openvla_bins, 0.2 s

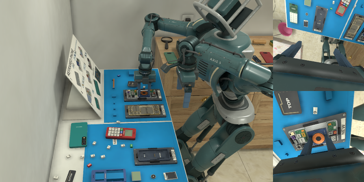R 41 3 1745, -3 82 57, 100 -2 8, 41. L 177 16 1232, -3 82 57, -8 -57 82, 110. Base. Camera 1032, 3 -82 -57

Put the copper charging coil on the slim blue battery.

128 129 129 128 128 128 91 128 128 128 128 128 128 255 128 128 128
